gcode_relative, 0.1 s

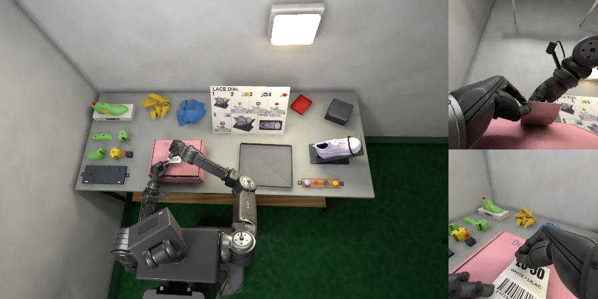R 541 168 168, -10 61 -79, 99 17 0, 0, tips 12 37 104, 18 42 105, 3 41 105, -11 42 102, -24 44 92. L 470 178 176, 75 -62 -22, -54 -38 -75, 0, tips 14 -36 103, 14 -45 105, 6 -38 54, -8 -36 48, -18 -35 44. Base. Camera 63 -214 1389, 37 8 -93, 4 -100 -7

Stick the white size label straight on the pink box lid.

T1 G91 G1 X-0.1 Y0.5 Z-3.9
T1 M100 (thumb) 0.0 -1.4 1.2
T1 M100 (index) 1.0 1.1 0.0
T1 M100 (middle) 0.7 1.1 0.2
